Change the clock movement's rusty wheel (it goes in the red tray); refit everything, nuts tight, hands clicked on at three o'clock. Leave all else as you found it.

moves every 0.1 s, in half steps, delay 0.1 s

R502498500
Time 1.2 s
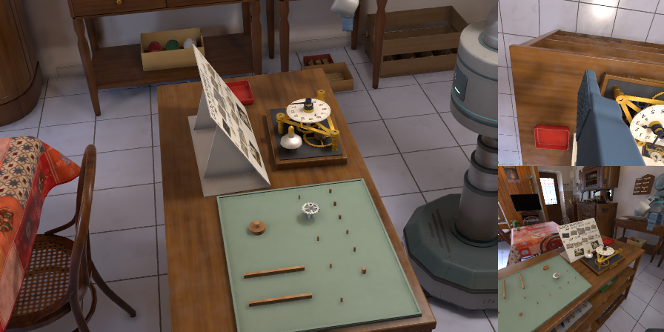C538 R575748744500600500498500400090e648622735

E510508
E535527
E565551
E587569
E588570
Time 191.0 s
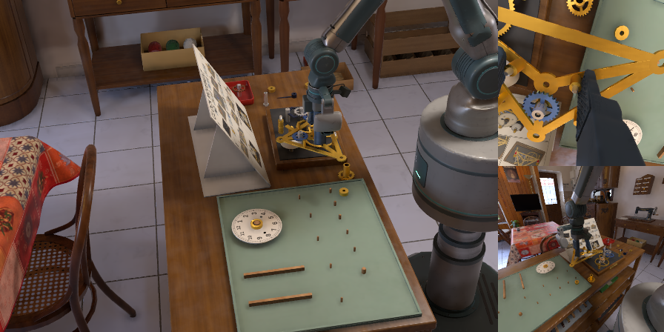C538 R545770632500600499511499401073e613637643

R507470609502502500500
R503470609
R499468608
R498470608
R497478598
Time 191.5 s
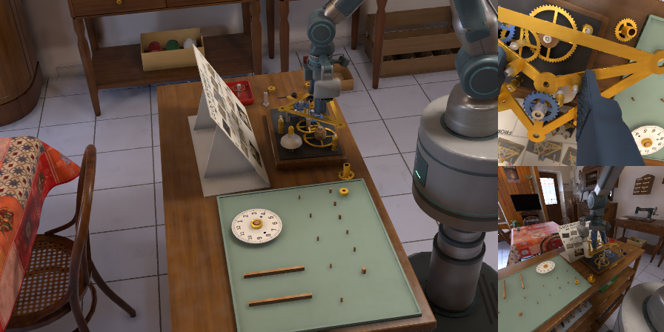C538 R547764657500600499510499400073e617636651

R496490582
R497510548
R498524518
R498518500
hold
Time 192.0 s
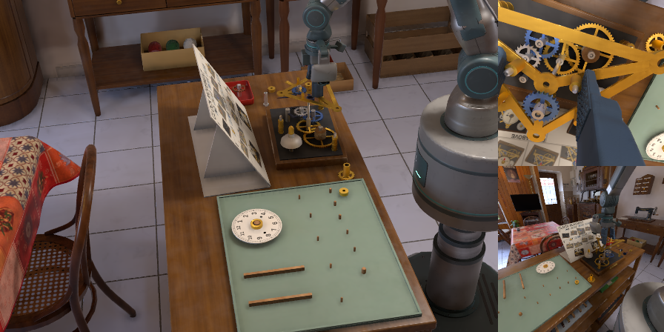C538 R546765675500600499510499400073e615637657

R500496498502502500500
hold
hold
hold
hold
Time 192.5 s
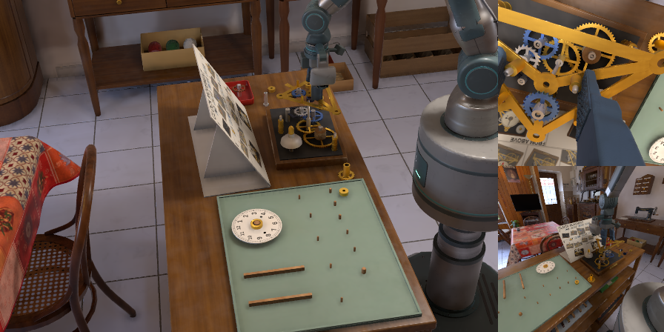C538 R546766674501600500509500400073e614638657

R502494498
R502494496
hold
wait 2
R500508500502500502500
R498520500
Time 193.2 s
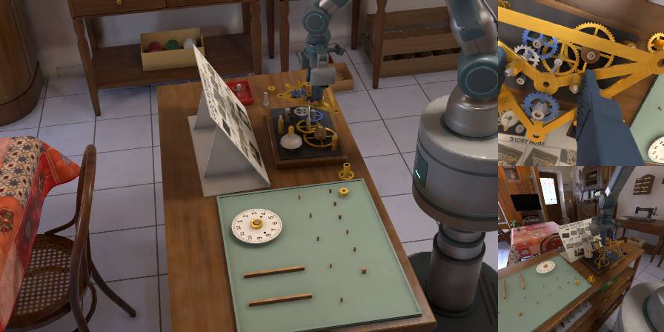C538 R546766674501600500509500400073e614637657

R500520500
R500514498
R502512498
R502512498
R502506500
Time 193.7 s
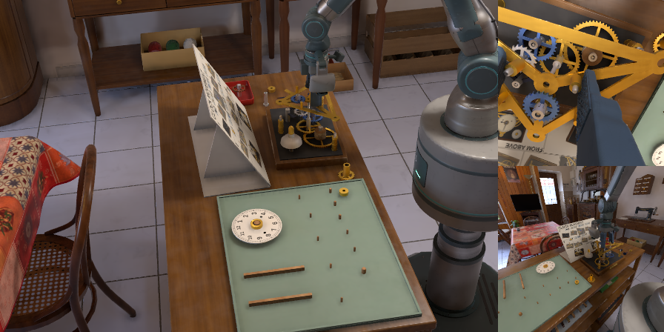C538 R545772674500600500509500400073e610639658

hold
hold
hold
R502514498
R502532500
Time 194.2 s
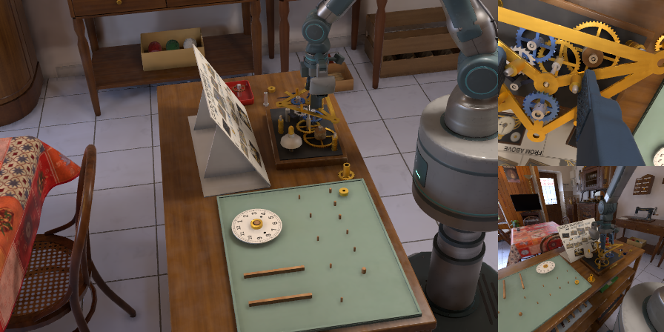C538 R545775674500600500509500400073e608640658

R502540500
R502532500
R502524498504500502500
R502518498
R502516498
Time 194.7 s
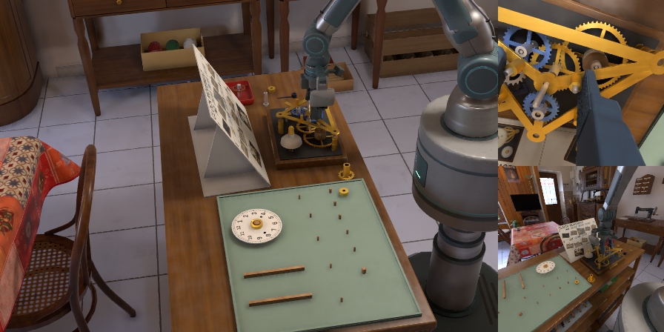C538 R545784674499600501509501400073e603643660

R502518500500500500500
R502512500
hold
hold
R502498500500500500512
hold
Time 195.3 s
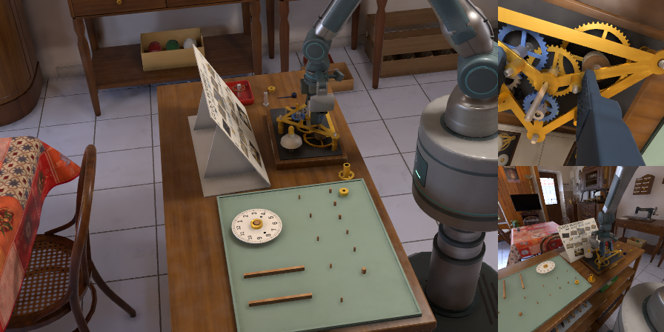C538 R545787674500600501509501400073e600645660

hold
hold
R502496498
R502482496
R503464494
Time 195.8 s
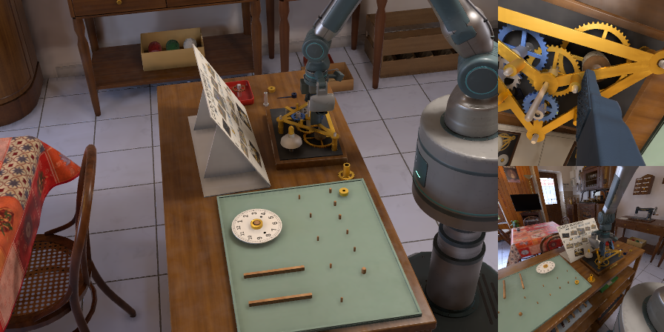C538 R545787674500600501509501400085e600645660

R503444494
R503432494500502500500
R506432476500508500500
R512444453498514500500
R516476427496522500500
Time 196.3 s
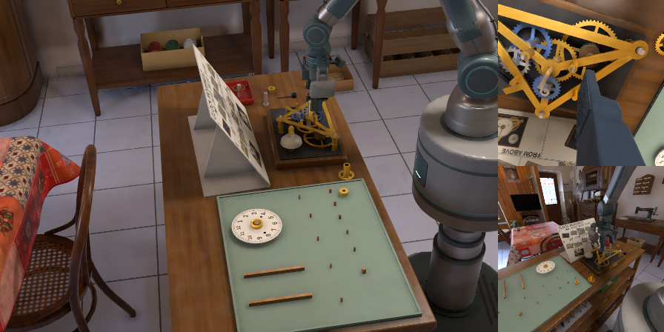C538 R546773671499600501506501400085e610639657

R519510411494528500460
R520528402494530500460
R523530400494530500460
R524528400494530501462
R520528401494530501500
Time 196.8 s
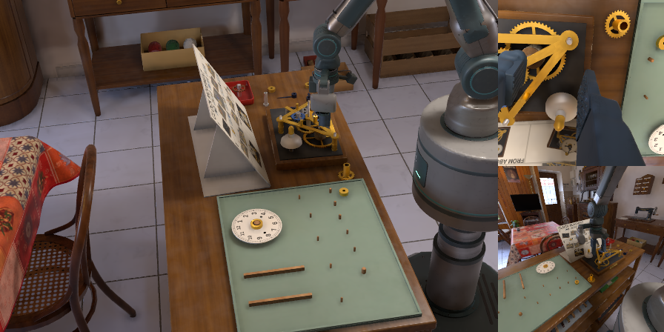C538 R551776646499600497479497402038e612638647

R521528400494532501500
R520528402494532502500
R521528402492530503500
R519530404493530503500
R518532417495526503500
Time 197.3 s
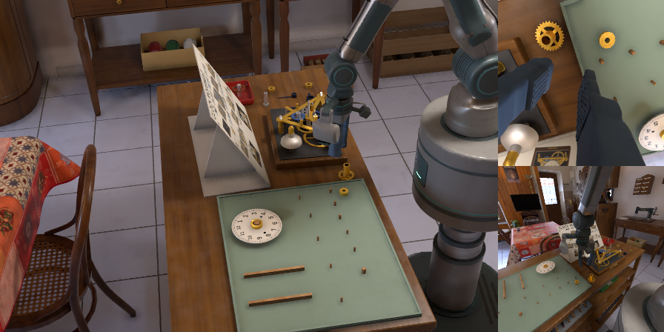C538 R556783620496600494453492412031e609640635

R515534434495520503500
R508536464497512502500
R502534489
R500520500
hold
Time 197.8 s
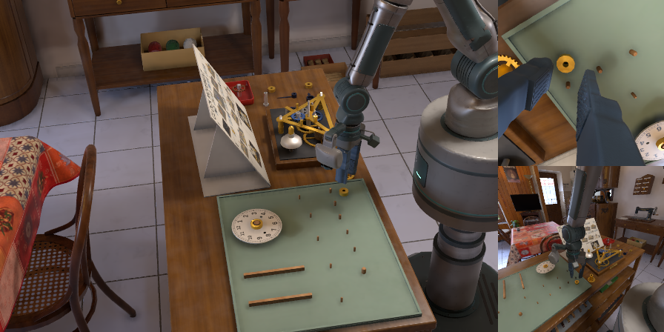C538 R558792608494600493442490419031e604644629

R504498502
hold
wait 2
R501498502
R502498503
hold
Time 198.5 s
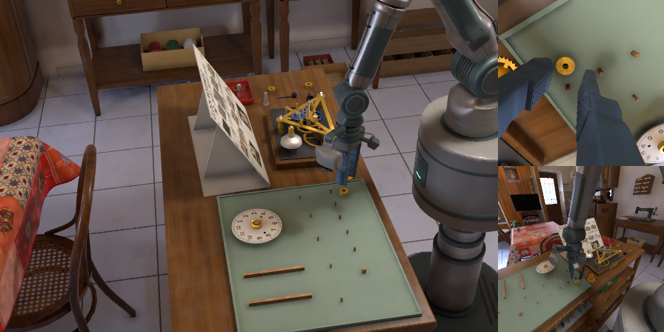C538 R558793608494599492442490419031e603644629

R501498502
hold
hold
R501514502
R501530502
R500544503
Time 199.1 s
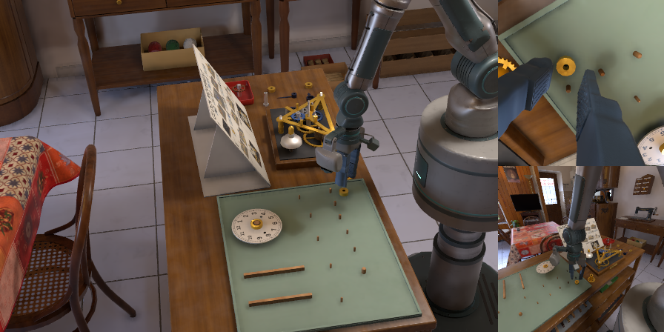C538 R558797609494600492442490419031e600646628

R500546503
R502542503
R502530503
R503516505
R503504505
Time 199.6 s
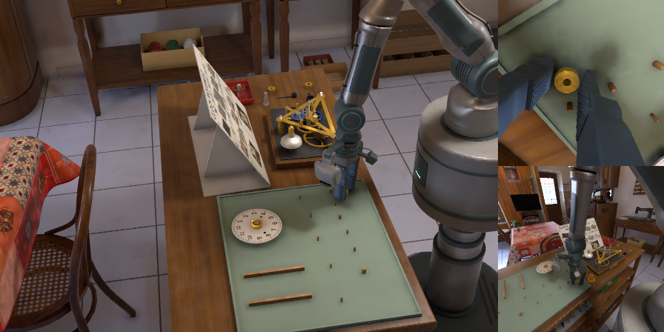C538 R558806609494600492442490419031e592652625

hold
hold
hold
R501498502500500500469
hold
hold
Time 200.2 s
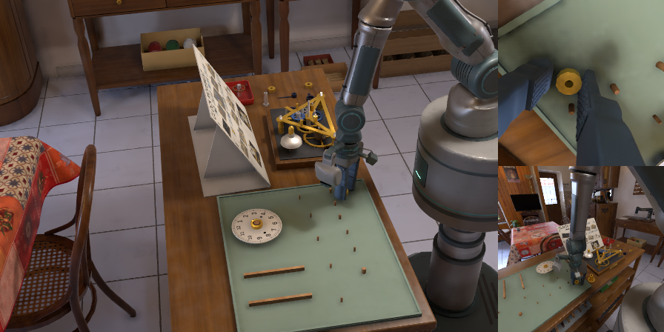C538 R558807609494600492442490419023e592652625

hold
hold
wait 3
R502478503500498500500
R502458506500490500500
R504456519500466500500
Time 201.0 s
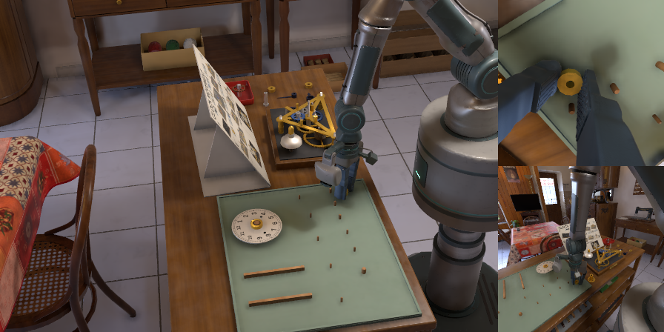C538 R558805609494600492443490419023e593652626

R504466531499442498500
R504470539499426498500
R505470543500420500500
R505470544500416500500
R504470544500416500500
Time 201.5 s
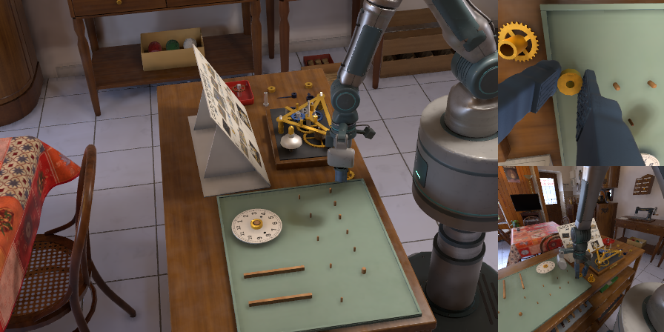C538 R559796617499599490491490401023e599646634

R503468544500416500500
R504468544500418500500
R504468545502418501500
R504470544502416501500
R503470544501416498500
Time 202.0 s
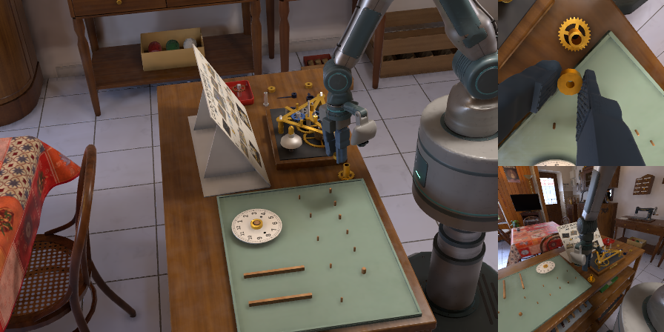C538 R559787630507599492569490428023e605641642

R503470545501418499500
R502470544503418501500
R503468545501418502500
R502468545500416500500
R502470546500416500500
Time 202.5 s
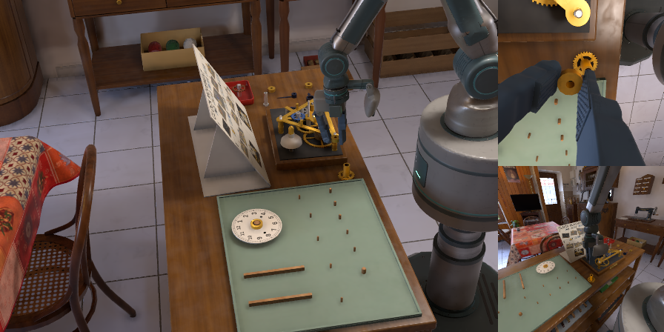C538 R560780641510599498599490488023e609639645

R503470544502418500500
R504468544502418500500
R502468543502418501500
R501470544500418500500
R501478538500426500500
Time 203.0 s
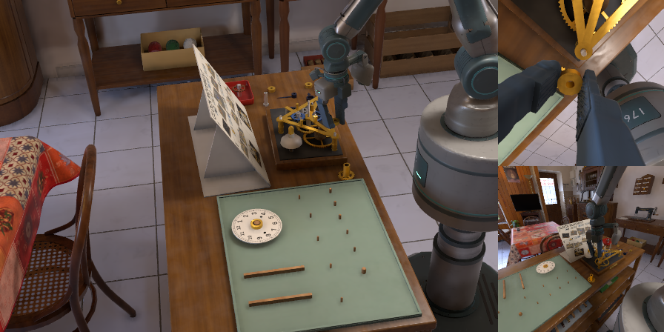C538 R560772654508599506575490566023e618635648

R501490533501438501500
R502512519503464500500
R501526506
R502522499
hold
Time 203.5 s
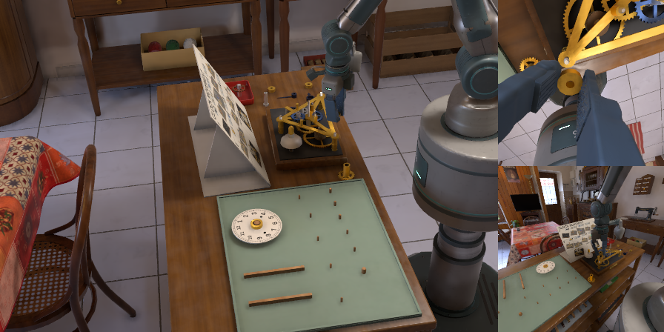C538 R560774660505599510546489588023e616636649

hold
R502496499
hold
hold
R502498499
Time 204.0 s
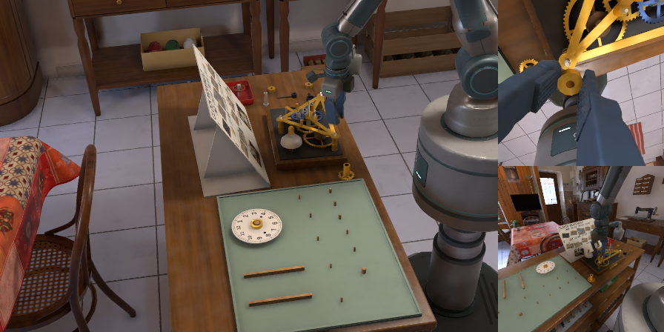C538 R560774659505599510546489588023e616636649

hold
R502498499
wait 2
R501516497
R501534497
R501542497
R503536496
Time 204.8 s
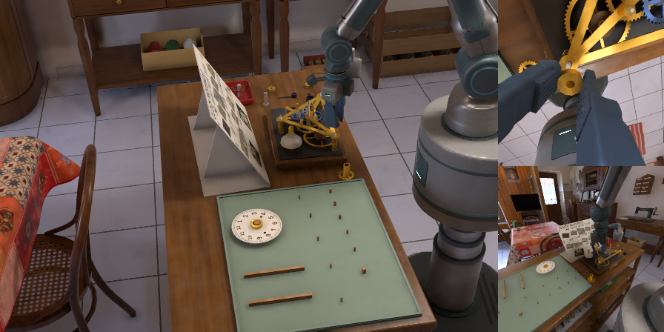C538 R560778659505599510546489588023e613637649

R504526498
R502518499
R503518501
R500518500
R502510499
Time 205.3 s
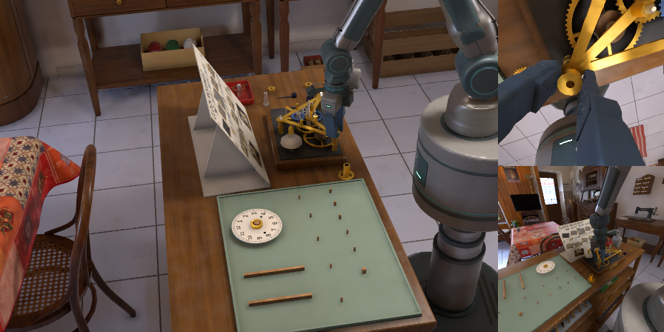C538 R560786659505599510546489588023e605641650

hold
hold
R504502495500530500500
R506502494500562500500
R509502492500588500500
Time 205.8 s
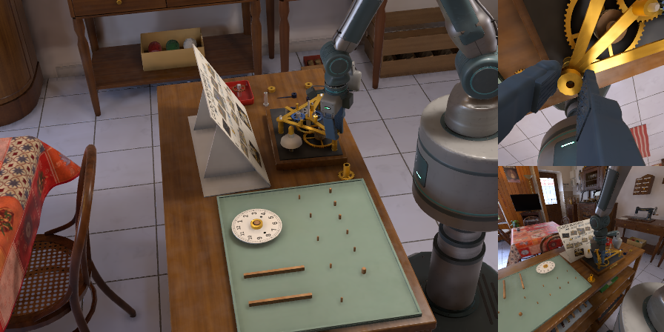C538 R560787659506599509553489584023e605641650

R507502489500604500500
R506502487500614500500
R505502487500616500500
R502502486500614500500
R499502488500614500500
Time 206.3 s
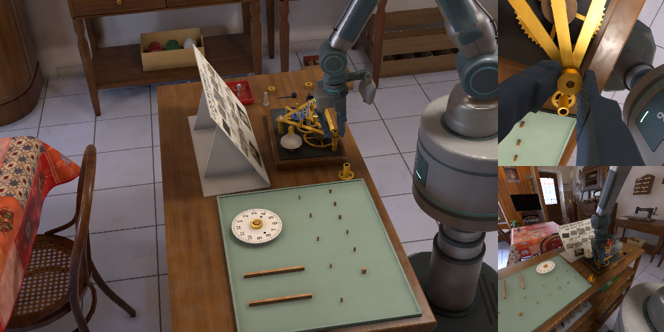C538 R561787656510599500599490498023e604642652

R496502488500614500500
R494502489500614500500
R492502491500616500500
R490502493500616500500
R491502496500614500500
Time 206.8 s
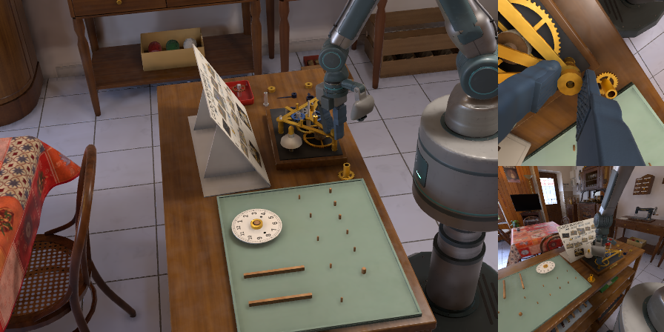C538 R559787653505599491548490413023e605641653

R490502498500614500500
R490502500500614500500
R492502502500614500500
R493502504500616500500
R494502507500614500500
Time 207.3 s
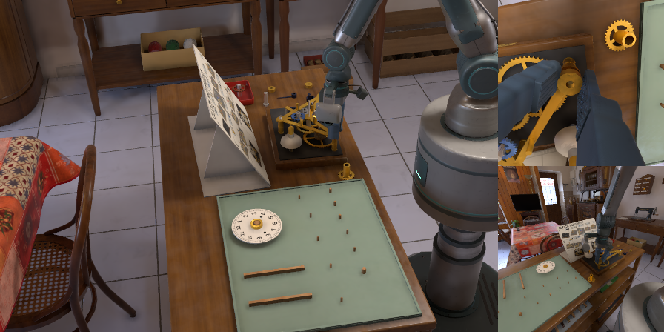C538 R556787653495599491449490414023e607640653

R496502508500610500500
R498502509500606500500
R499502509500604500500
R501502509500602500500
R505502509500602500500
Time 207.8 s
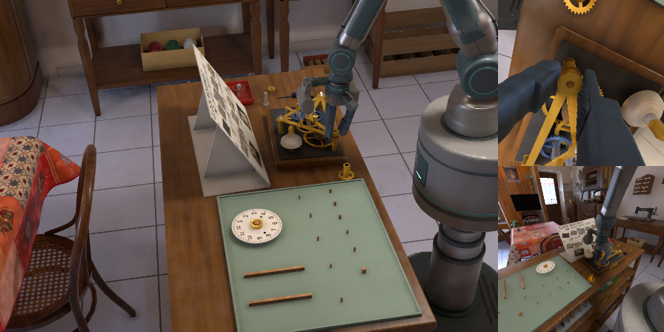C538 R555787656490599499402490485023e608640652

R506502508500602500500
R508502506500600500500
R509502505500590500500
R507502503500568500500
R506502500500536500500
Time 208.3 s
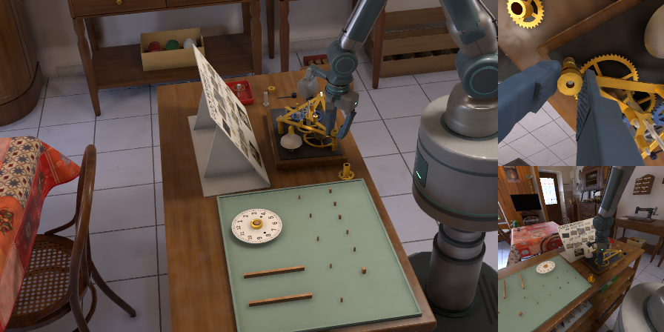C538 R556787658493599507431490572023e607640650

hold
hold
R501502498500502500510
R501502498500502500508
hold
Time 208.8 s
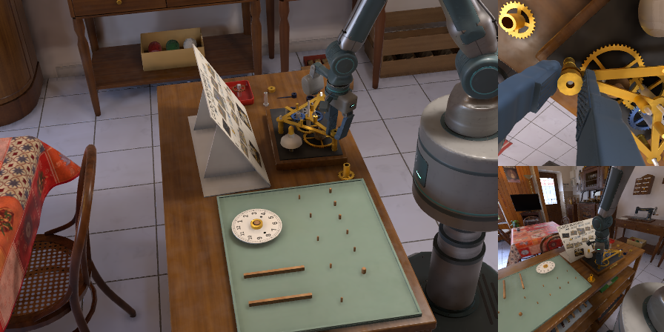C538 R556787659494599508438490578023e607640650

hold
R504498498500498500500
R500492497500474500500
R494486498500446500500
R491488495500422500500
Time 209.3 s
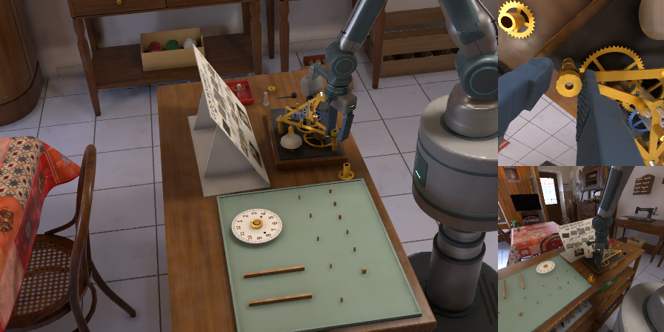C538 R555787658493600507429490570031e608640651

R492494491500406500500
R496498486498398501500
R500498483498396501500
R503498485500396500500
R504498484500394500500
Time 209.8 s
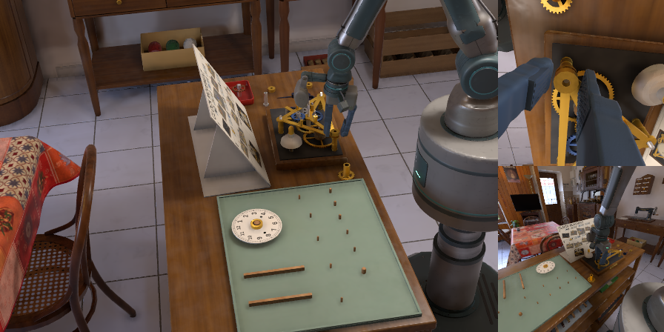C538 R554786655490600499401490490031e608640652

R507498485500392502500
R512498488497388501500
R514498490498386499500
R514498492500386500500
R517498494500386500500
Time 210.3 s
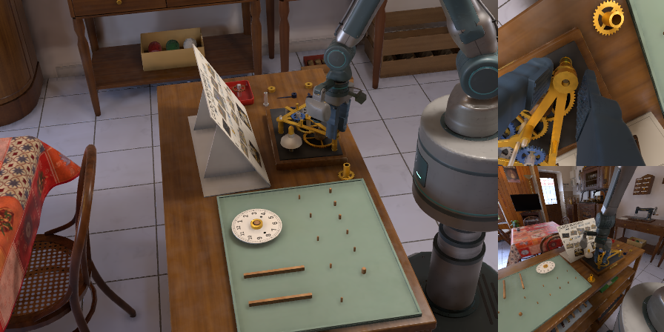C538 R556786652496599491456490411031e607640652

R520496497500388500500
R518498501500388500500
R518498505500386500500
R516498509500386500500
R514498512500388500500
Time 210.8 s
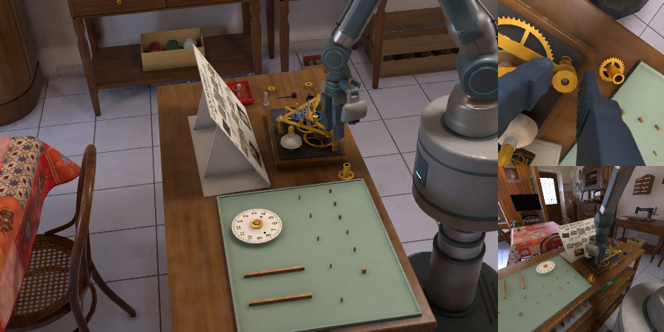C538 R560786652505599492556490417031e606641652

R510498513500388500500
R508498514502386499500
R505498515502386499500
R502498516500388500500
R499498516500388500500
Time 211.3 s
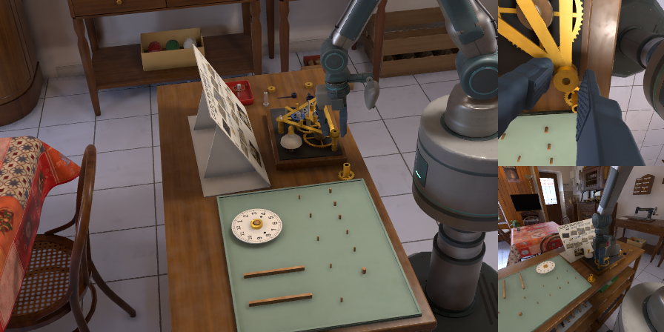C538 R562786656510599501599490507031e606641651

R495498515500388500500
R494500510500394500500
R491504506500408500500
R493504501501432501469
R494502499501466502500
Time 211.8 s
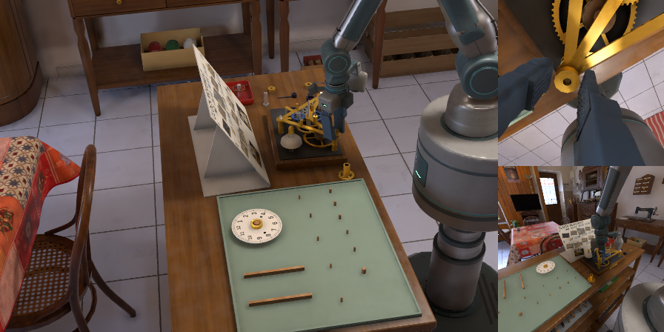C538 R560786659507599508559490580031e606641651

hold
R499498498500500500500
hold
hold
R502498499501512502500
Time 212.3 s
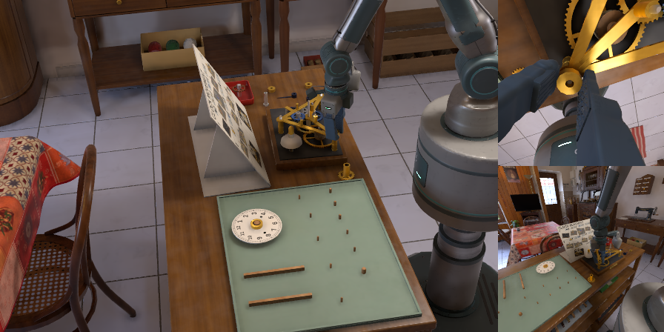C538 R560787659505599509546489588024e605641650

R503498496501540502500
R505498493500570500500
R505498489500594500500
R505498487500608500500
R502498487500614500500
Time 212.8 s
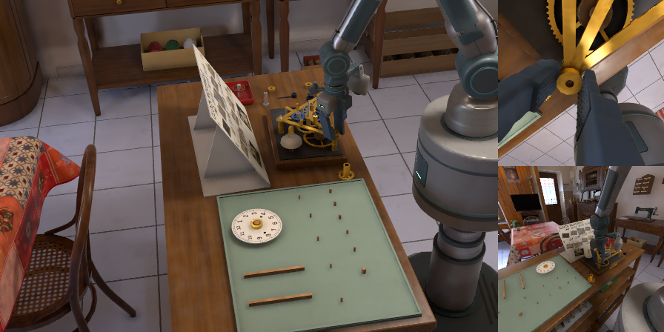C538 R561787658509599506579489560024e605641650

R500498487500616500500
R499498487500616500500
R496498490500616500500
R494498491500616500500
R492498492500616500500
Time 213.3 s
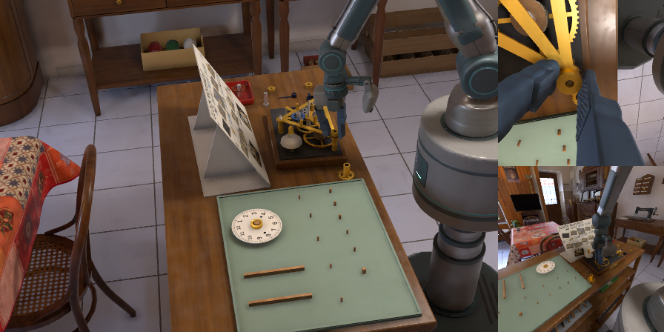C538 R561787654509599495587489452024e604642653

R491498494500616500500
R491498497500616500500
R491498499500614500500
R491498501500614500500
R492498503500616500500
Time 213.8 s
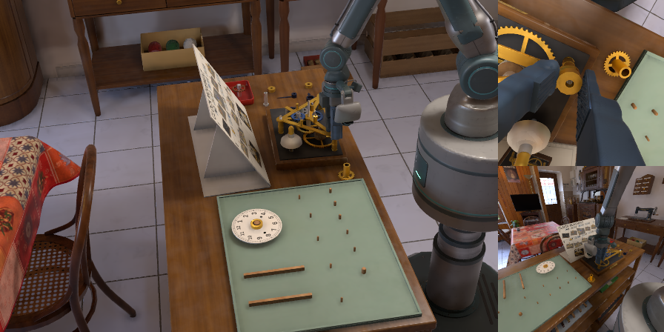C538 R558787653500599489503489401024e606641653

R494498504500616500500
R496498507502616499500
R498498508502614499500
R499498508500610500500
R501498508500606500500
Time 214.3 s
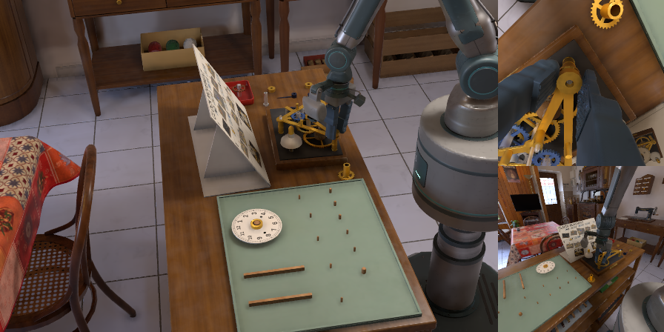C538 R555787654492599494422490439024e607640653

R504498509500604500500
R506498508500602500500
R507498507500602500500
R509498505500604500500
R509498504500598500500
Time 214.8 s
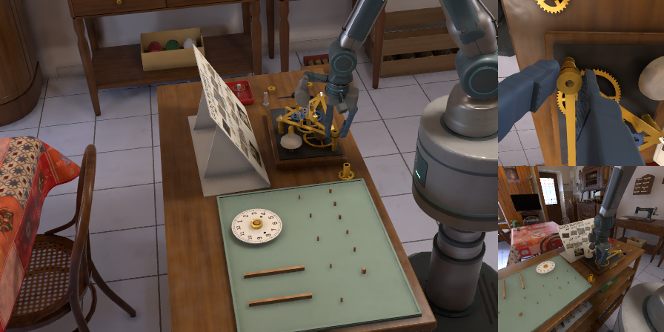C538 R555787657491599504407490535024e608640651

R510498502500586500500
R507498500500560500500
R506498497500528500500
hold
hold
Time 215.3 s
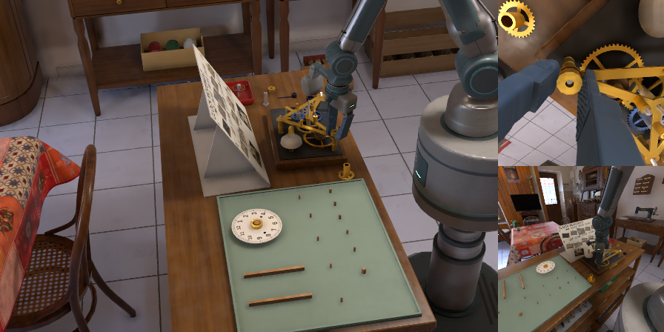C538 R556787659494599508438490577024e607640650

R502498494499502502510
R502498494499502502506
hold
hold
R505498497500494500500
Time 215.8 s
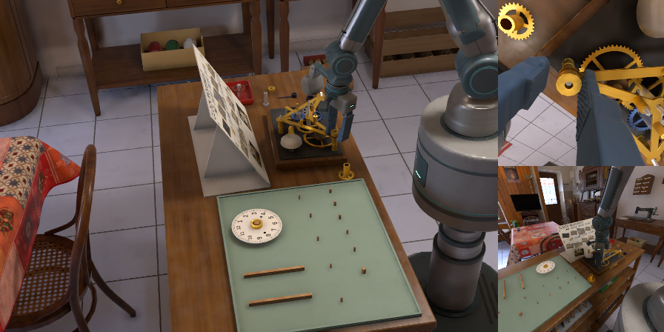C538 R556787658493599508438490578031e607640650

R500494497501468498500
R494490498501438498500
R493492493500414500500
R494496489498404501500
R497498486498398501500
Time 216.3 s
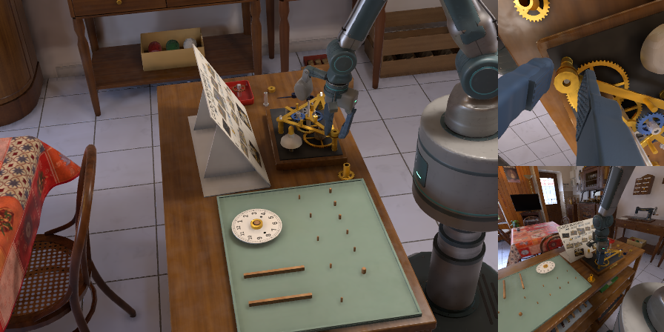C538 R554786657490599503405490531031e608640651

R501498485500396500500
R504498483500396500500
R507498484500394500500
R510498486498390499500
R512498488498388499500
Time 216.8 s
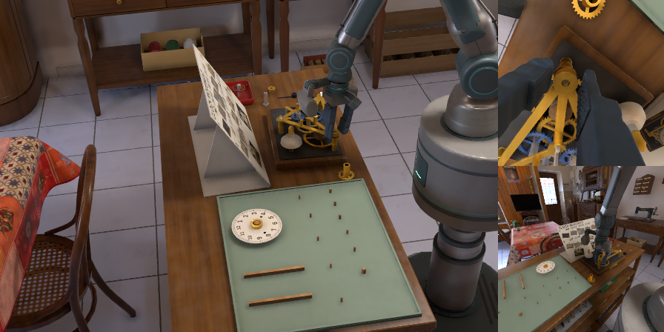C538 R555786653492599494421490439031e608640652

R513498490500386500500
R515498493500386500500
R518498495500386500500
R518498499500386500500
R518498503500386500500
